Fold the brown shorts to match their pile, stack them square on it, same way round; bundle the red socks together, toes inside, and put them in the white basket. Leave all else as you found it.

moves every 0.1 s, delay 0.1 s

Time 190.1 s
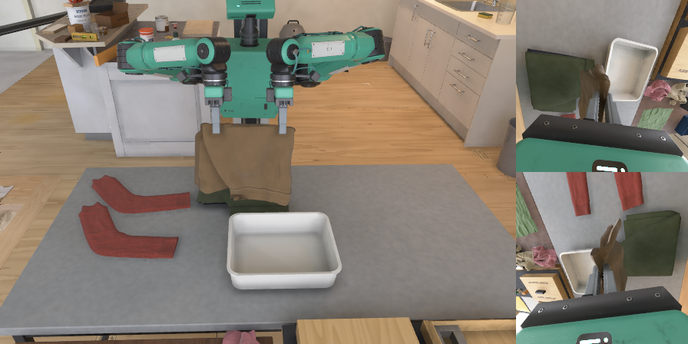C533 R470628497501597474497526597007e400596568 L517628498501597474503474403011e588586571

R500504486500499500500 L500504487
R500505487 L500505487
R499505487499499500500 L500506487500499500500
R500506488 L501507489
R500507489 L501507490
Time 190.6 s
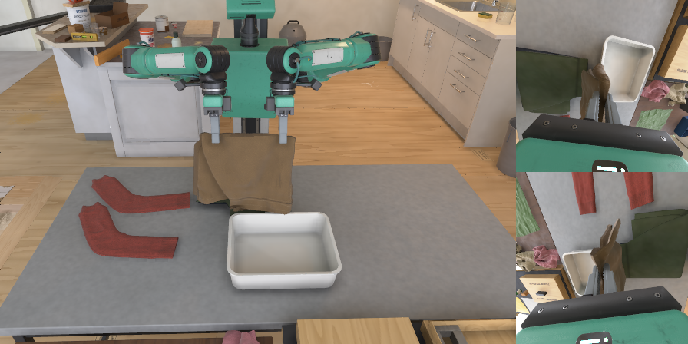C533 R470631489501597475497525597007e404598565 L517630491501597474503474403011e584589568

R500507491 L501507492
R500506493 L500506493e493503496
R499504496 L500504496
R499503498 L500502498
hold
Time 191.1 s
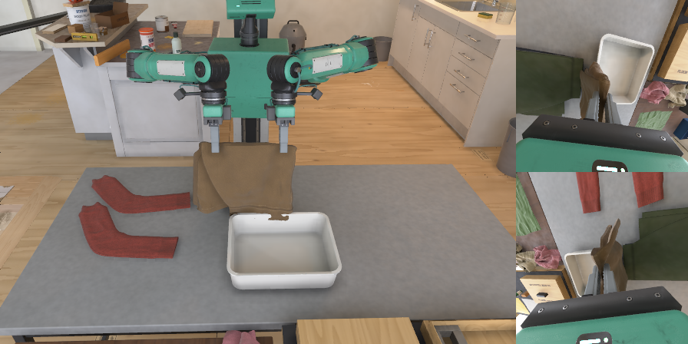C533 R470635483501597474496526597007e407601564 L517635485501597474504474403011e582591566

hold
hold
hold
hold
hold
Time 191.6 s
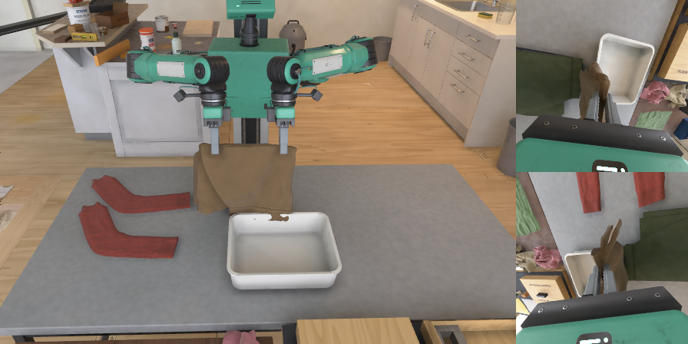C533 R470635483501597474496526597007e407601564 L517635485501597474504474403011e582591566

hold
hold
hold
hold
hold
hold
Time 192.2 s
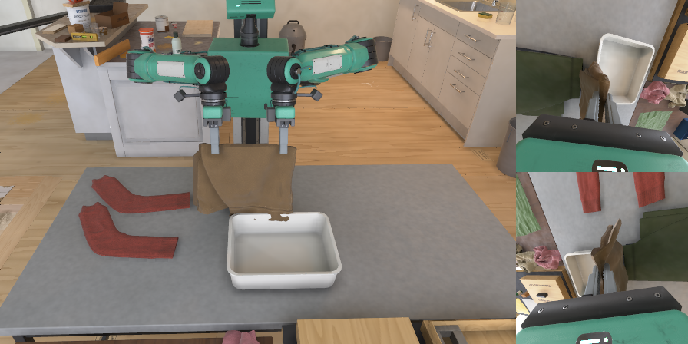C533 R470635483501597474496526597007e407601564 L517635485501597474504474403011e582591566

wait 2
R499500503 L500500503499499500500
R499502504499499500500 L499502504
R499504506498499500500 L499504506498500500500
R499506508 L500506508498500500500
R499508510498500500500 L500508510498500500500
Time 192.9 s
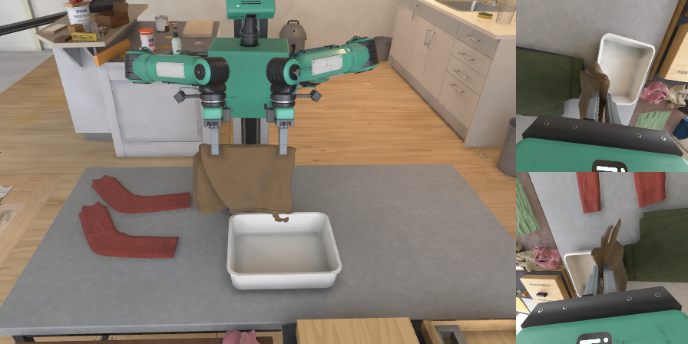C533 R470637484501596473496527596007e405602564 L517637486501596473504473404011e583592566

R499509511497500500500 L500510511498500500500
R498511512497500500500 L499512512497500500500
R498513513497500500500 L499513513496500500500
R499515514496500500500 L499515514496499500500
R499515514496500500500 L500515514497499500500
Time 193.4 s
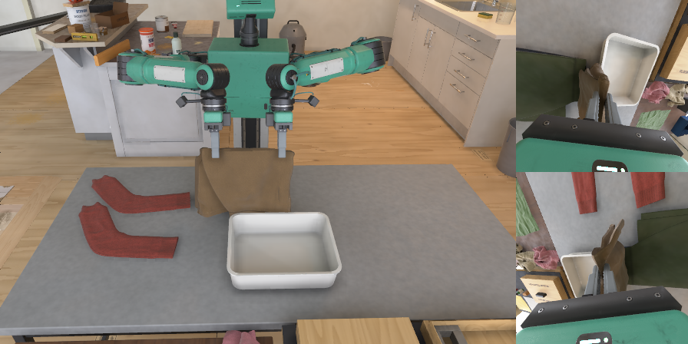C533 R470643489501595469496531595007e398604565 L516643491501595468504468405011e589593568

R499516514497499500500 L500516514497500499500e506502502
R499516514497499500500 L500516514497500499500e506501503
R499516514496500500500 L499515514496500500500e507503502
R499515514496500500500 L499515515496500500500e507504501
R499514515497500500500 L499514515497500500500e506503501
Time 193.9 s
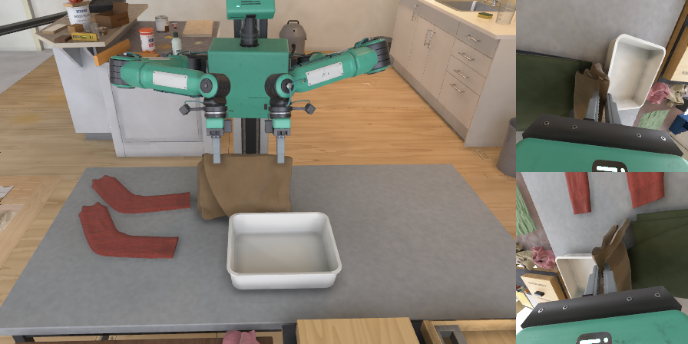C533 R470651496502593463496537593007e391607567 L516651497502593463504463407011e594594570

R499514515497500500500 L500514515497500500500
R499514516496500500500 L500514516496500500500
R499514516496500500500 L499514517496500500500
R498514517497500500500e491502504 L499513517497500500500
R499514517497500499500e493503503 L499513516497499499500
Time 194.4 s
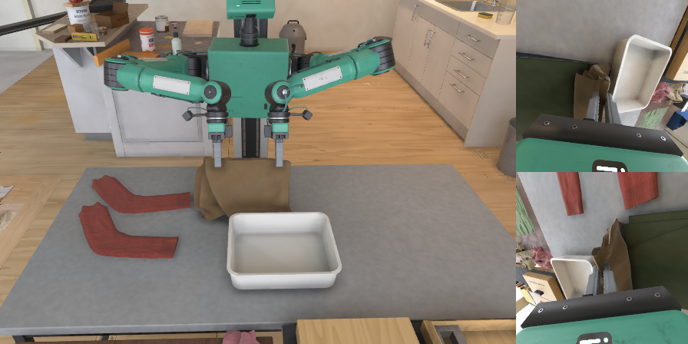C533 R469660504501590456496544590007e385609569 L516660506501590456504456410011e598595571

R499513517496500499500 L499513517496499499500
R498513517496500500500 L499513517496500500500
R499513517496500500500 L499513517496500500500
R500513517497500500500 L500513517497500500500e501501500
R499513517497500500500 L500513517497500500500
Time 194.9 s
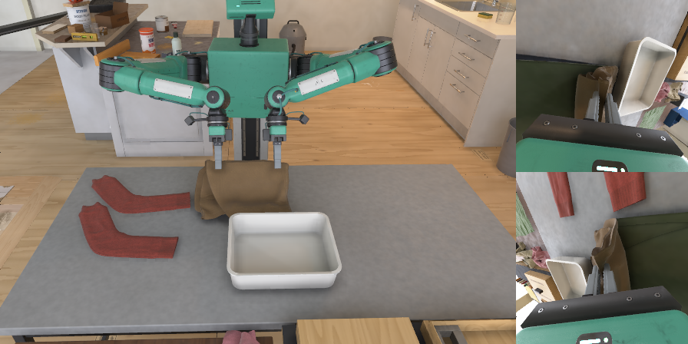C533 R469668512502587450496550587007e381611571 L515668514502587450504450413011e599596572

R498513517496500500500 L499512517496500500500
R499513517496499500500 L499513517496500499500
R499514517497499500500 L500514517497500499500
R499514517497500500500 L500514517497500500500
R499514516496500500500 L499513517496500500500
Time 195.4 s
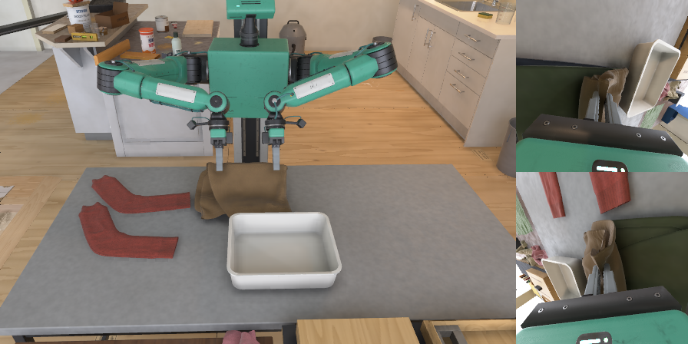C533 R468674520503584446496554584007e378614571 L515674522502584446504445416011e600598571

R499513516496500500500 L499513517496500500500
R499514517496500500500 L499514517496500499500
R499514517496500500500 L499513517496500499500
R499513517496500500500 L499512517497500500500e494504495
R499512518497500500500 L499512518497500500500
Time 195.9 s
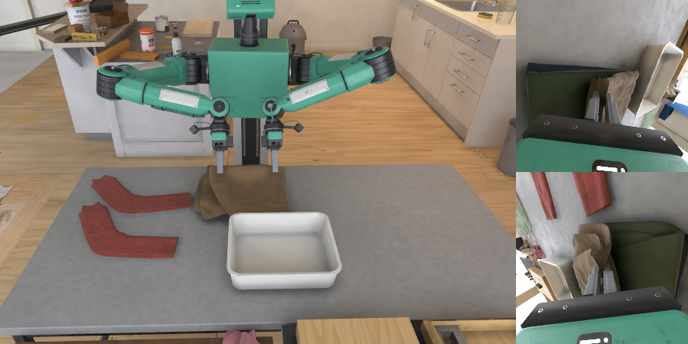C533 R468682529503580440496560580007e377619571 L515682531503580440503440420011e598601569

R499511518497500500500 L500512518496500500500
R499510518496500500500e502506498 L500511518496499500500
R499509518496500500500 L499509518497500500500
R499508517497500500500 L499507517497500499500
R499507515498500500500 L499506515
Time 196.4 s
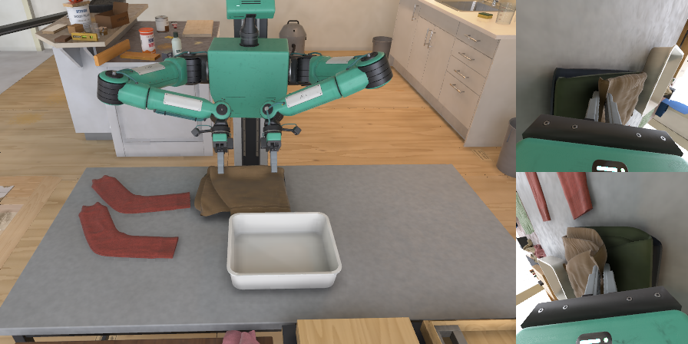C533 R468689538503576435497565576007e377623570 L514689540502576435504435424011e595604566

R499505513498500500500 L499505513498500500500
R499503512498500500500 L500503511498500500500
R500502510 L500502510
R500502507499500500500 L500501507499500500500
R499501504 L500501505
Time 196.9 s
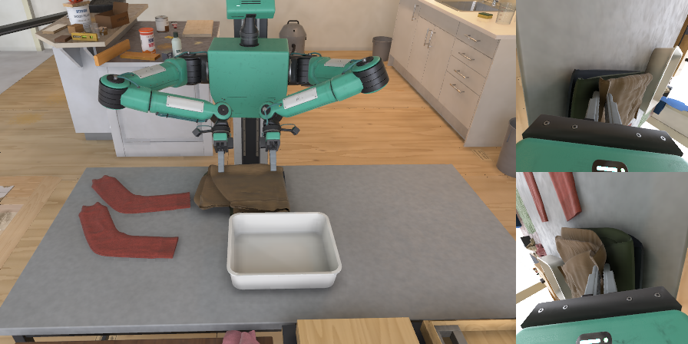C533 R467692545503573432497568573007e378626570 L514691546503573432503432427011e591607563

hold
hold
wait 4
R500498503500501501500 L500498503
R500497505 L500497504500500499500
R500497507 L500497506
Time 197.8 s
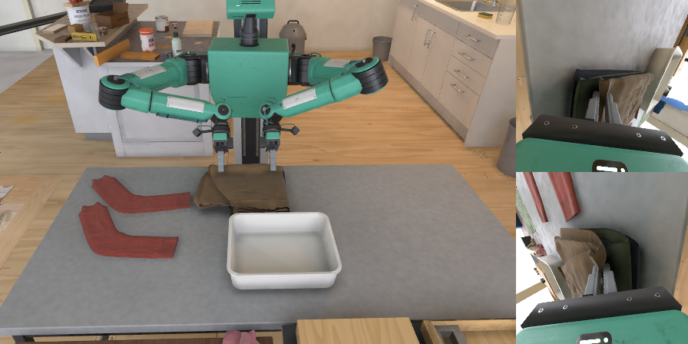C533 R467692545503573432497568573007e378626569 L514692548503573432503432427011e591607563

R500498507 L500498507
R500498506 L500498506
R500499505500500500515 L500499505500500500511
R500498502 L500498503
R500497499 L500498501
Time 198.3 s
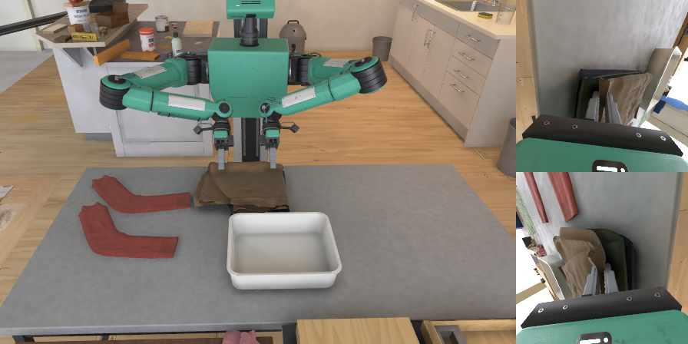C533 R467691548502573432497568573010e379626569 L514691550503573432503432427011e590607563

R500496498 L500497499
R500496498 L500497498
hold
hold
hold
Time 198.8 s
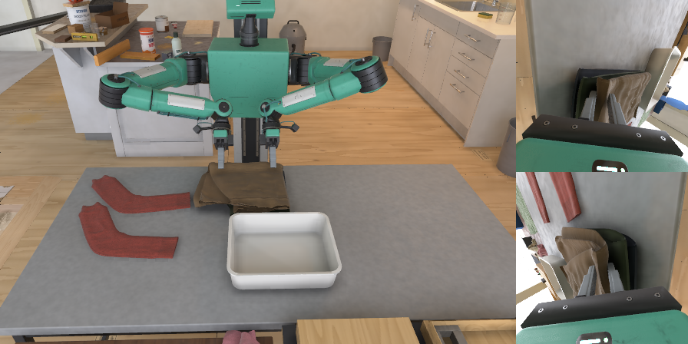C533 R467690547502573432497568573022e378625569 L514690549503573432503432427022e590606563

hold
R500500503501500500500 L500499503501500500500
R500500505502500500500 L500500505502500500500
R500500507504500500500 L500500507503500500500e501497501
R500500509505500500500e500495501 L500500509505500501500e501496503
R500499511506500500500 L499499512506500501500e502497503
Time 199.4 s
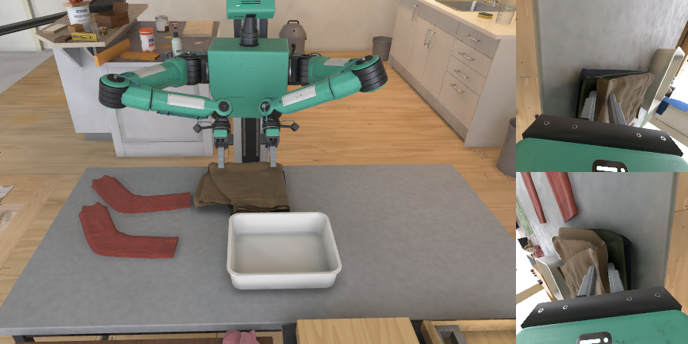C533 R467690549502576435497565576022e378625569 L514690551503575434503434425022e591606563

R500499513506500501500 L499500513507500500500
R500499513507500501500 L499500513507500500500
R500499512507500500500 L500499512507500501500
R499498511508500500500 L500498512508500501500
R499497511508500500500 L499497511508500500500
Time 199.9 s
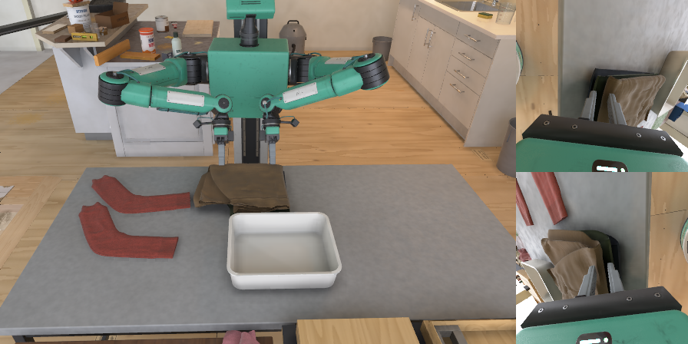C533 R467690555502583444497556583022e378623570 L514690557502583444503444417022e592605565

R500496510507500500500 L499496509507500500500
R500496509507500500500 L500496508507500500500
R500494508508500501500 L500494508508500500500
R500492507508500501503 L500493508508500500503
R500491506507500500500 L500492507507500501500
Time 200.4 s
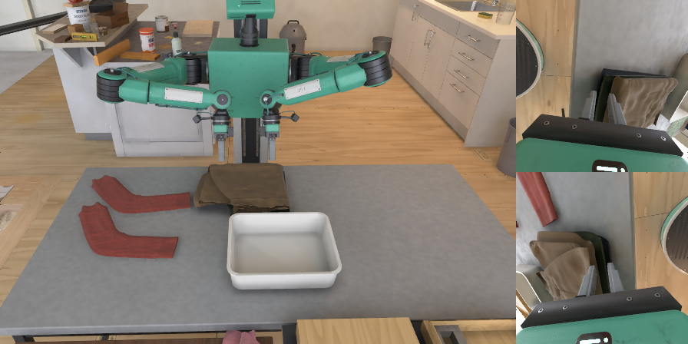C533 R467688559501590457496543590022e376621571 L513688562502590457503457410022e595603566

R500490505507501500500 L500490505507500501500
R500489504507500501500 L500488504507500500500
R500487503507500500503 L500487503507500500503
R500485503508500500500e497490504 L500486502508500500500e507494506
R500484502507500500500 L499484501507500501500e507493507
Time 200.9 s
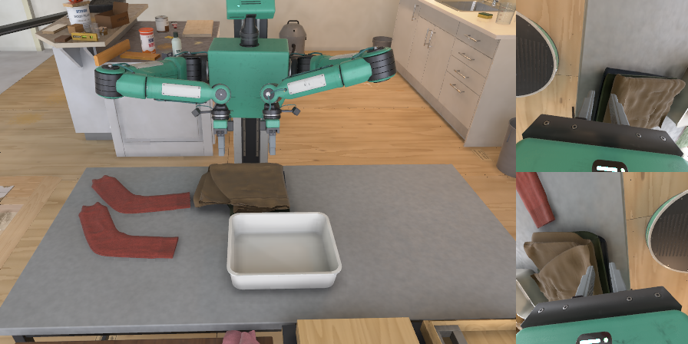C533 R466683561501595469496531595028e375618572 L513683564502595469504469405028e599600569

R501484500506500500500 L500484501506499501500
R500486500505500500500 L500486500505499500500
R500488499504500500500 L500489499504500500500
R500491500503500501503 L500492500503501500503
L500495501
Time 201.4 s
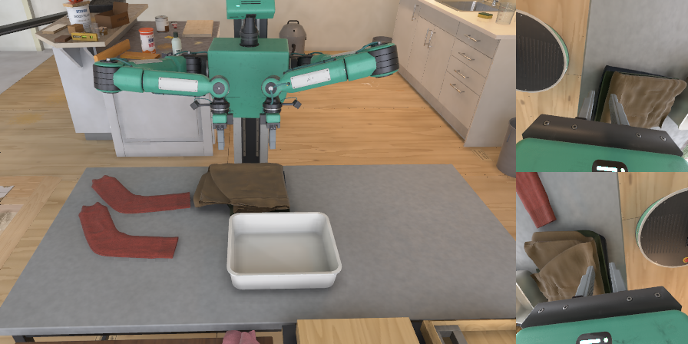C533 R467676561501598479496521598028e375614574 L513676563501598479504479402028e602598572

R500498501500500500500
L500499501
hold
hold
hold
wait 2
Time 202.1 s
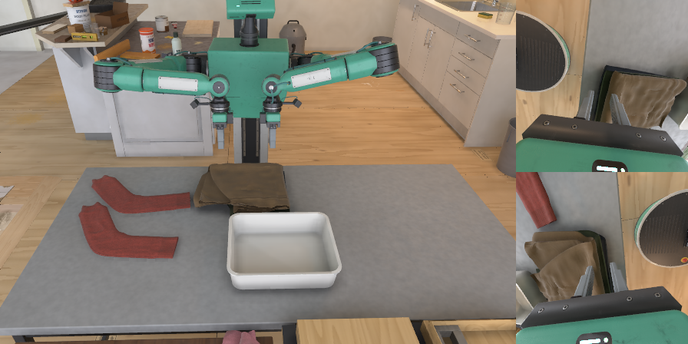C533 R467675561500598479496521598031e375613574 L513675563501598479504479402031e602597573

R501500500 L501500501
hold
hold
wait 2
B504495499
B512486498
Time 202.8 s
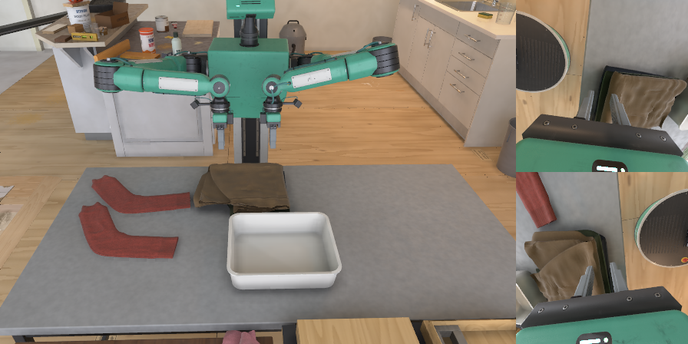C533 R467675561500598479496521598031e375613574 L513675563501598479504479402031e603597573

B522475496
B529466495
R496501499 B535459494
B539454494
B541451493
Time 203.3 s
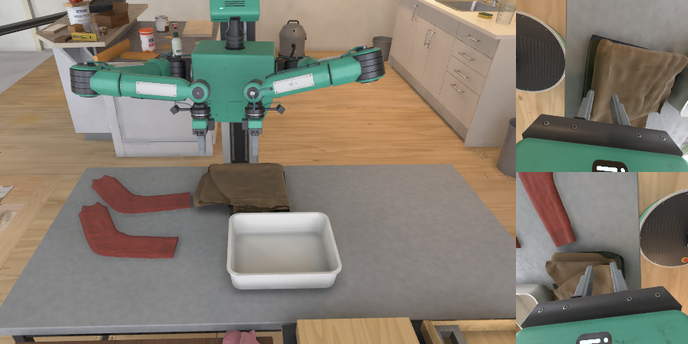C533 R448675548500598479498521598031e359614564 L495676549501598479502479402031e587598560

B541452493
B540454493
B536458493
B530465495
B522474496
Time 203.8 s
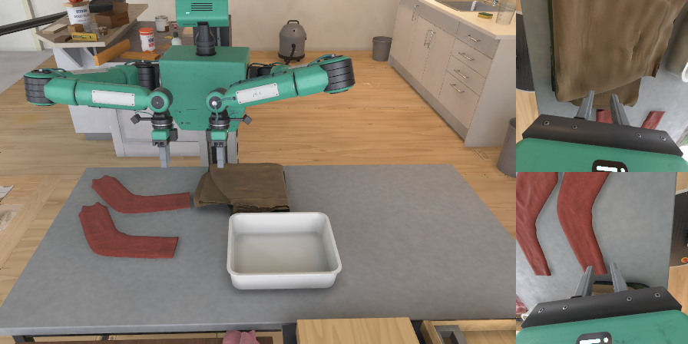C533 R420676529500598480500520598031e331613547 L467676529500598479500479402031e559597537

B514484497
B506493499
hold
hold
hold
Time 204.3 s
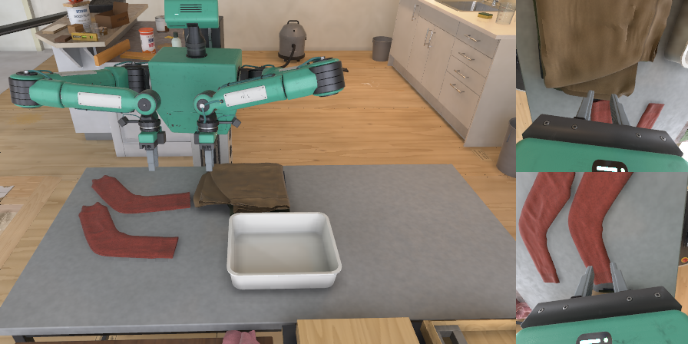C533 R413675525500598479501521598031e322613542 L460675525500598479499479402031e550597531

hold
R496500501500501500500 L497499500
R493499504500503500500 L495499500500499500500
R489499506501505499500 L492499500501499500500
R486499506501507499503 L489499500502499500503
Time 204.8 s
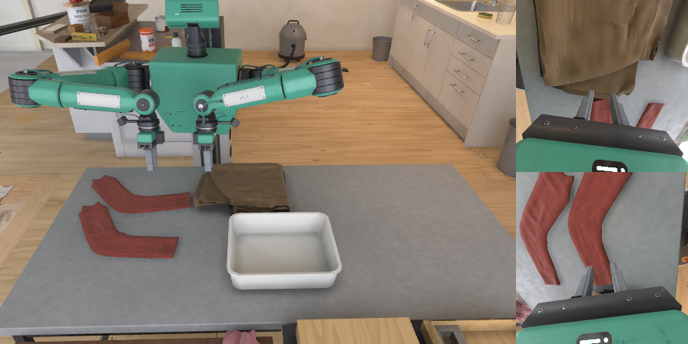C533 R412675526499598480504521598031e321613543 L459675525500598479500479402031e549597530

R482500507502509499500 L486499499502498500500
R479500509502510500500 L485499499502498500500
R477501510502510499500 L483500499502498500500
R476501510502510499500 L483500499502498501500
R476502510502511499500 L483501498502497501500
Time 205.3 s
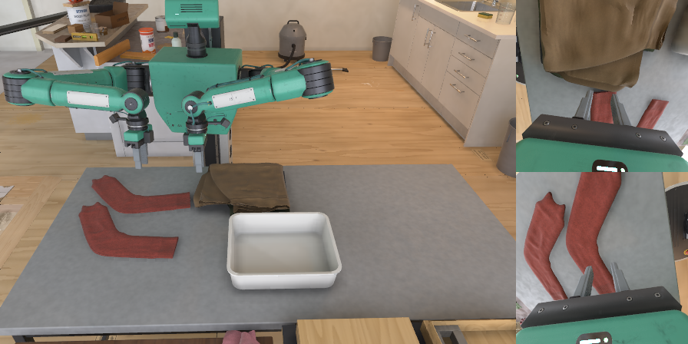C533 R401676530498599483520517596034e313615550 L451675524501599484503484401034e541597526

R477502509502511500503 L483502498502497500503
R477503509502511500500e482503519 L483504498502498500500
R477504509502511499500e482503521 L484505498502498501500
R478505510502511499500 L486507499502498501500
R478505510502511499500 L486509499502498500500
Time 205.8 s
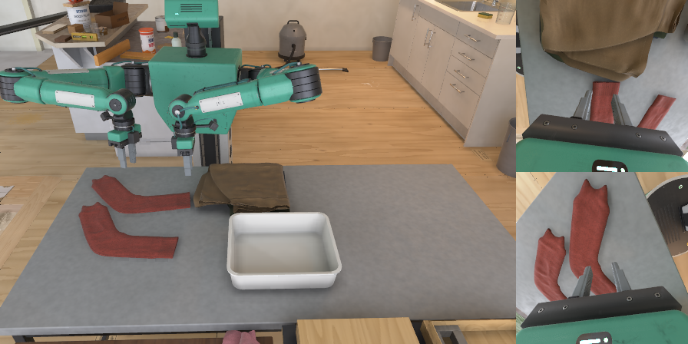C533 R389678534497599487540513591037e302617561 L442678523501599488508488401037e532599522

R478507509502511499500 L487511499502498500500e484505494
R478509509502511499500 L489512498502497501500
R479511508502511500500 L492513499501497501500
R481512508502511500500 L495515499501498500500
R484515507502511500500 L497516500502498500500
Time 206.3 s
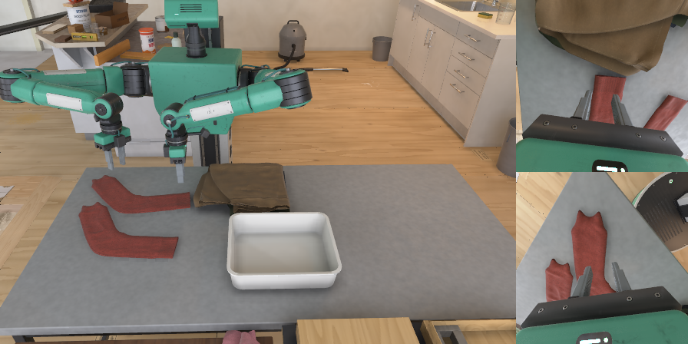C533 R377683539496600492557509581037e293622573 L436684522501600491512491401037e525602519

R487517506502510499500 L498516500502498501500
R491517504502509499500 L500514500502498501500
R495514502501508500500 L501511501
R498511502501506500500 L502508501501499500500
R500508501501504500500 L502506501501499500500
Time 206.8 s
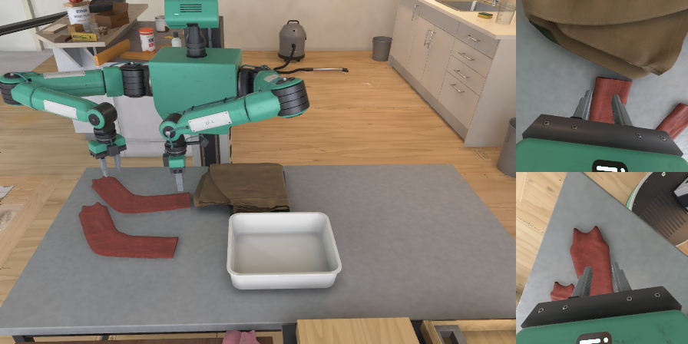C533 R372691541496600496570506571037e289628579 L435692521501600494515494401037e523608517

R501504501
hold
R501499501
hold
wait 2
Re502496498
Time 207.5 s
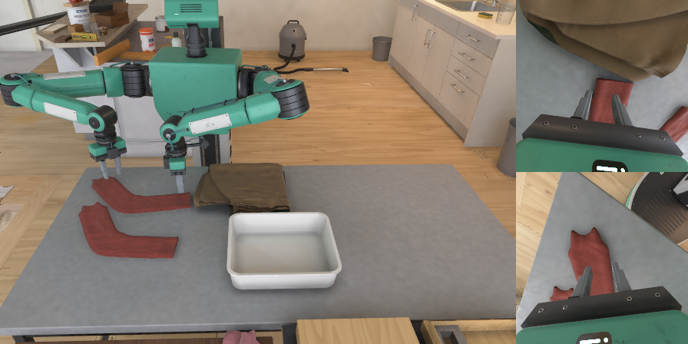C533 R371693541496600496572505569037e289629579 L435693521501600495516495401037e523609517

R502498501 L502499501
hold
hold
hold
R501502501 L500502501
R502505501 L500505502
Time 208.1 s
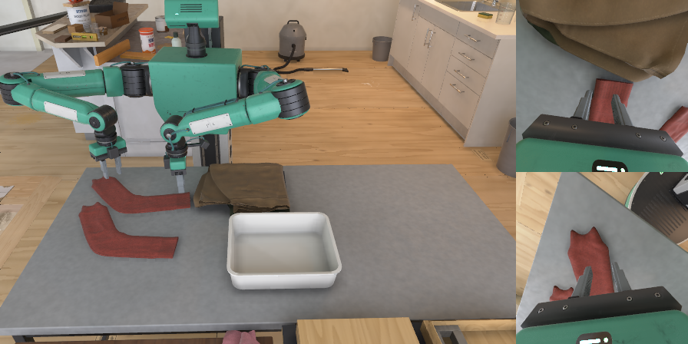C533 R372693541496600496572505569037e290627579 L436693521501600495516495401037e523609517

R502508501 L500507502
R502509502 L500508502
R501509502 L500508502e496502499
R502509502 L500509503
R502508501 L500507503
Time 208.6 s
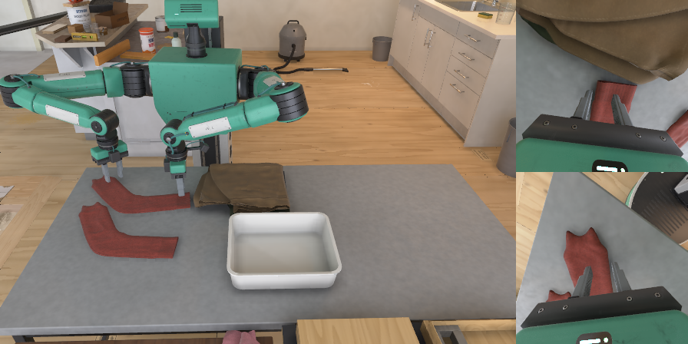C533 R372697541496600497572505569037e290629578 L435696522501600495516495401037e522611516

R502506501 L500506502
R501503501
hold
L501499501
hold
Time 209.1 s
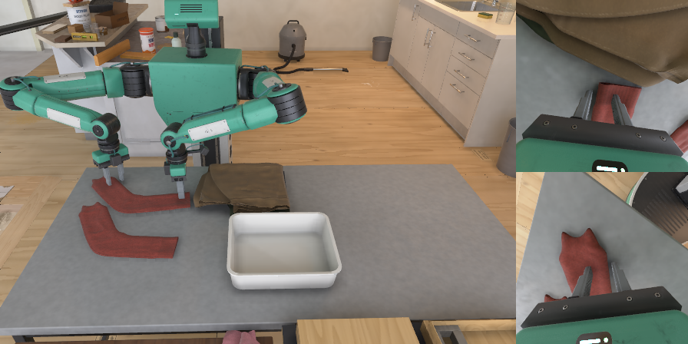C533 R373700541496600497572505569037e290631577 L435700522501600495516495401037e521612516

hold
R501500501 L501501501
R501501501 L501502501
R501502501 L501502501499500500500
R500502500 L501502501
R500502501 L500502501
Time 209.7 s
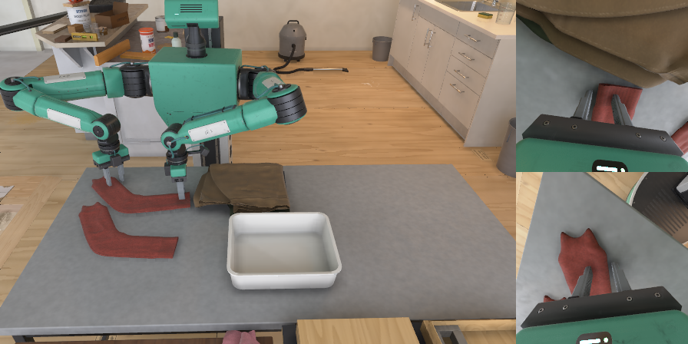C533 R373701541496600496572505569037e290631577 L435701522501600495516494401037e521612516

R501502501 L501502501
R501502501 L501502500
hold
L501503500
R501502501500500500497 L501502500500500500497
R500501500 L501502499
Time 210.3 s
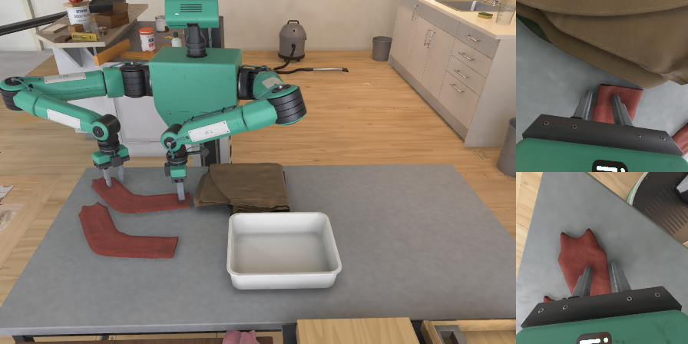C533 R372701541496600496572505569037e290631577 L435701523501600495516495401037e521613515

R499501499499500501496 L502502498499499500496
R499502499 L502501497
R499502499499500501495 L502501497499500500496
R498501499 L501502497
R498501498499500501496 L501502497499500499494
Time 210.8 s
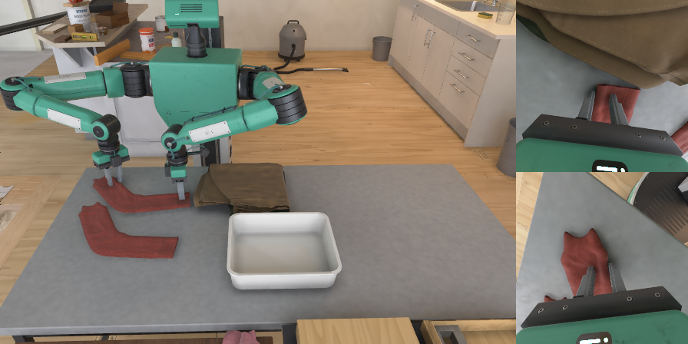C533 R372701541496600496572506569026e290631577 L435701522500600494516494402027e521613515

R498501498 L501501497498500499500
R498502498499500501496 L502501498498500500497
R498501498 L502502497
R498501499499500501495 L502502497499500500496
R498501499498500502500 L502501497498500499500
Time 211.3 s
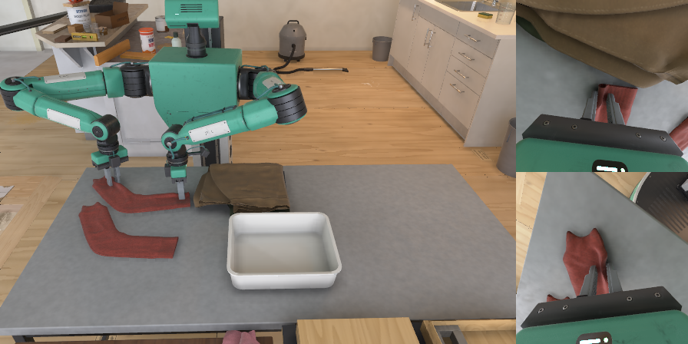C533 R371701540495600495572507569018e290631578 L435701521501600492516492402018e521613516

R499501499498500502497 L501501498498500499496
R499502499 L501502498498500500500
R499501498498500502497 L501502498497500500497
R498501498 L502502497497500499500
R499501499498500502497 L502501498497500499497
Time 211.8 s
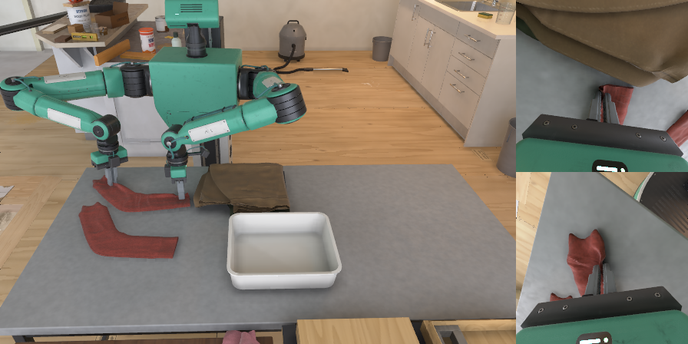C533 R370701539492599492572511569006e290631577 L435701519501599489516488402005e521612516

R499502499497500503500 L502501498497499500500
R499502499497500503500 L501502499497500500500
R499501500 L501502499498500499500
hold
hold
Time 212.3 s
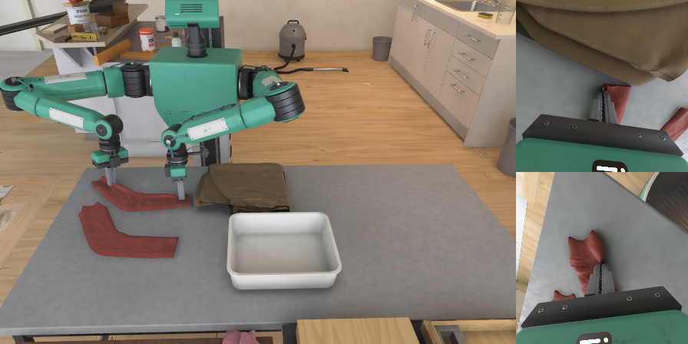C533 R370701539488599488571517568002e291631576 L436701519502599484516484403002e519611516

R500502500
L501501500
hold
L501502500
R500501500
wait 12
R500499500 L501498499499500500500
R500495500 L501494499
R500491500 L500490499
R501487500500501501500 L500486499499501500500
